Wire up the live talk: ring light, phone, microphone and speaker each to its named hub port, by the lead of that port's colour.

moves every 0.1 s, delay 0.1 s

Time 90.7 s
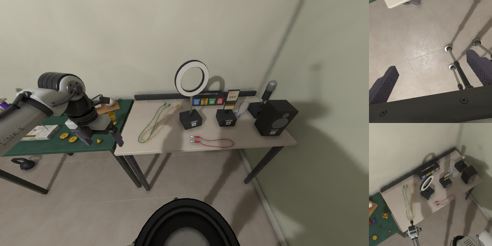C543 R430598319500600500600500497110e420554230

hold
R500497500
R500490500e500491500
R500482500e500482500
R500477500e500477500
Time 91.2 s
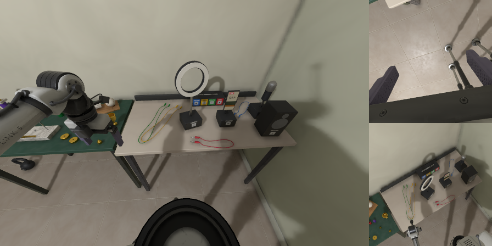C543 R430597319500600500600500497110e420555230

R500478500e500478500
R500481500e500480500
R500488500e500485500
hold
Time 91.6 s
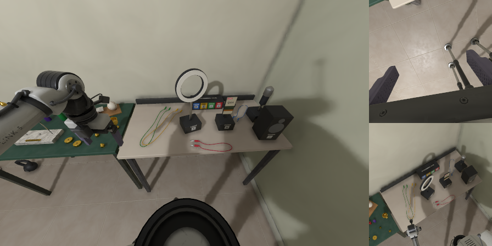C543 R430597319500600500600500497110e420555231

hold
hold
hold
hold
R500499500
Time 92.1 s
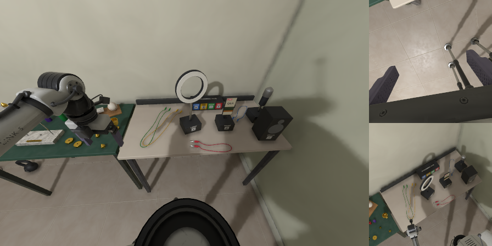C543 R430597319500600500600500497110e420554230

R499498502500500501500
R498497504501500503500
R497495505502500505500e499501504
R496493507502500507500e498502505
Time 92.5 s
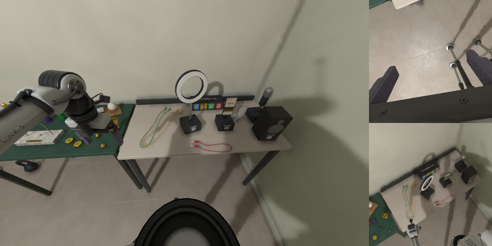C543 R429596320496600502600504497110e420554231

R494491509503500508500e498502507
R493489512504499510500e499499508
R493486514505499512500e499499509
R493482516506499513500e499499511
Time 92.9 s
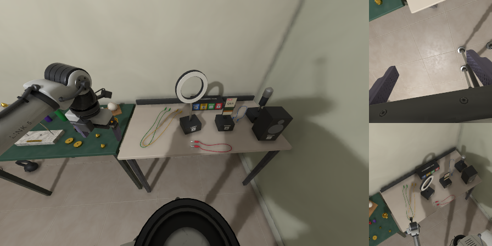C543 R427592324484599506599516498110e420554234

R493478517508499514500e499499512
R494474519509498515500e499499513
R494469521511498516500e499499515
R495464522513497517500e499500516
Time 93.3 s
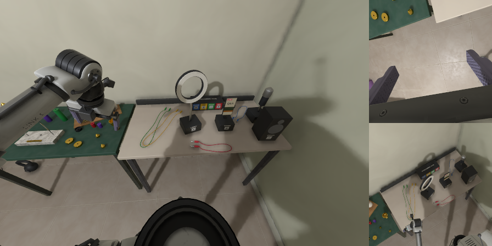C543 R424582332463592517593537503110e419553239

R497459522515496518500e500498517
R499454522517496518500e500499518
R502447521520496517500e501498519
R505442519523495517500e501498519
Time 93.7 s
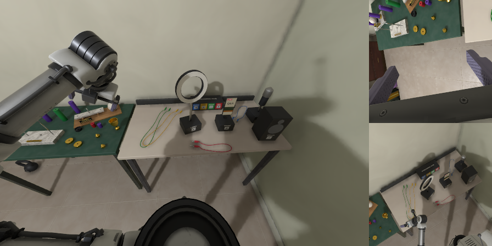C543 R423560342438570536578559522110e419553248

R508437515526494516500e501499521
R512433510528494515500e502499522
R516430504531494514500e503499522
R519428497534494512500e503500523
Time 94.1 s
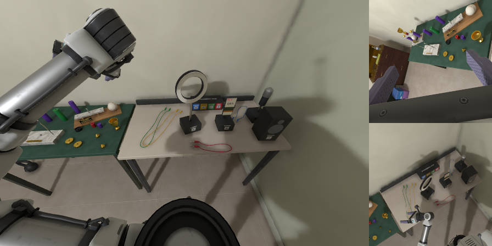C543 R427535347423540550563560549110e420552255

R522429492536496509500e504502526
R525434490537498506500e505507533
R527447494535501501500e507514543
R526465503530505496500e511521551
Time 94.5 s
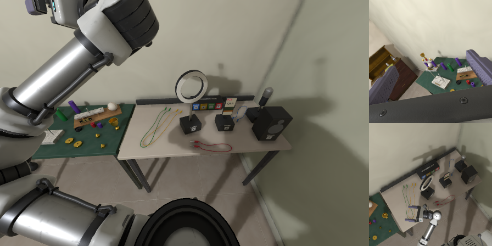C543 R439504344418499557555527579110e423555273

R523481512524508493500e514529554
R521492517520509491500e520533556
R519498518517508489500e525532554
R518502518516507488500e530533552
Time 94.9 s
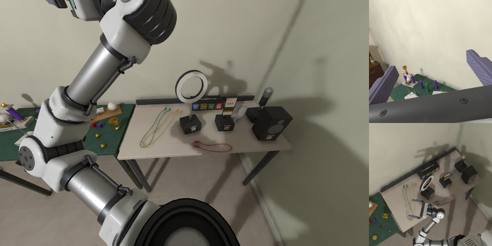C543 R448498350425491565566494575110e431568296

R518507518514506487500e536535551
R518512518513505486500e542534548
R517514517511503486500
R514509513510502486500e548526538
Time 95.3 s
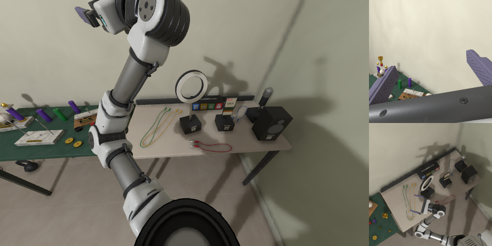C543 R454502356428492569567469567110e443579312

R507498504510499485500e557518540
R500489496510497484500e555502533
R491481488509495484500e552487526
R484482484508494482500e553483523
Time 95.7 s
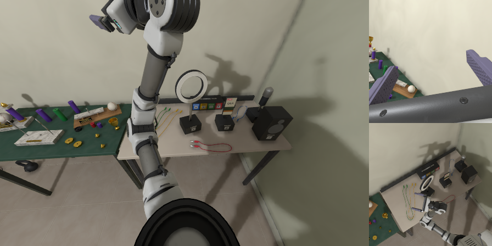C543 R456500357426499567556445562110e464585327

R480488481508493480500e554479518
R475494476509491478500e552476513
R471501471509488477500e551477509
R470510471508486477500e548475504
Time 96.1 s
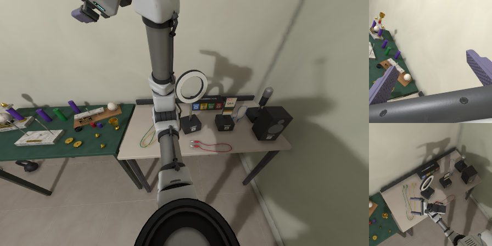C543 R447496348421515559529424558110e487576335

R473520475504487476500e546476501
R478528480500488477500e544477498
R484534484497489478500e543478495
R489538488494491479500e540481493
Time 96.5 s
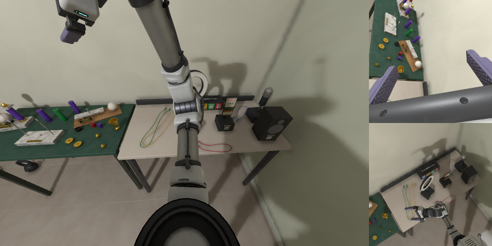C543 R436506338420540545491418556110e507566336

R495540492490493480500e537481491
R500540495488494482500e535483490
R505539496486496484500e534483488
R510537498485498486500e532484487
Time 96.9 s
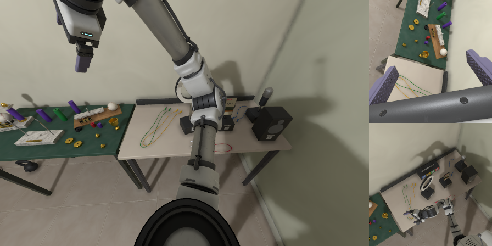C543 R435523335432567530463434565110e524558332

R513534499484499488500e529485486
R514530500483500490500e526486486
R515527501483502491500e524487486
R515523501484503493500e522488486
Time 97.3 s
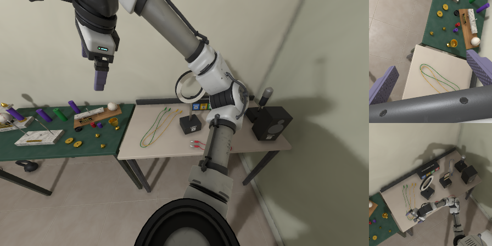C543 R440537335445583511453458578110e537552326

R516520501485504494500e520490486
R515517501486504496500e517491487
R514514501487504497500e516493488
R513511501488504498500e513492489
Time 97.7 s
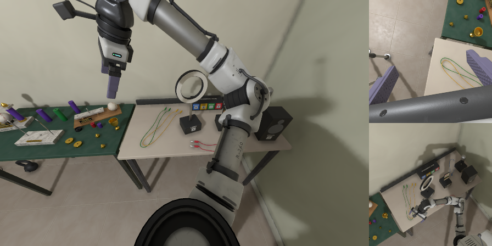C543 R447546336452588495456480588110e546547320

R511509501490504498500e511493490
R510507502491504499500e509494491
R508506502492504499500e508496492
R507504501494503499500e506496494
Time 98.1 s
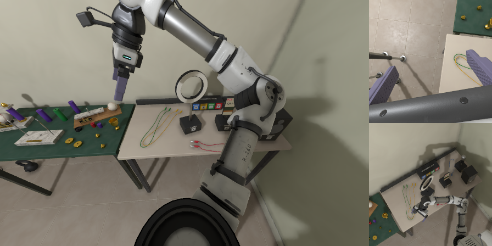C543 R452549336453587485461495592110e551544316

R504503500496502500500e504497496
R503501501e504499497
hold
R500500500
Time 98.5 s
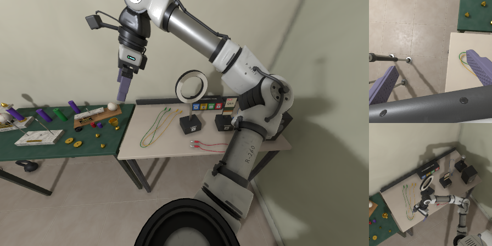C543 R453550337453586482463500593110e553543314

hold
hold
hold
B502498500
B506494500
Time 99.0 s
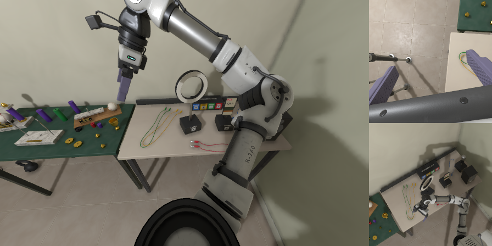C543 R453550337453587482463499593110e553543314

B512489500
B519483500
B525477500
B529473500
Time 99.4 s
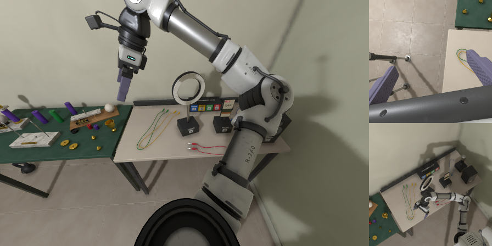C543 R453550337453587482463499593110e552543313

B533469500
B537465500
B541462500
B543460500
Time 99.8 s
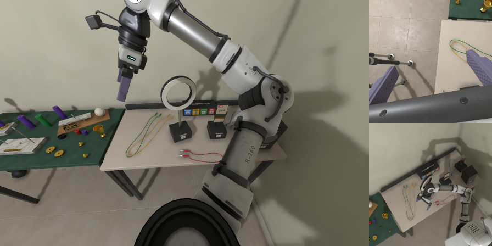C543 R453550337453587482463499593110e553543314

B545459500
B545458500
B545457500
B545458500
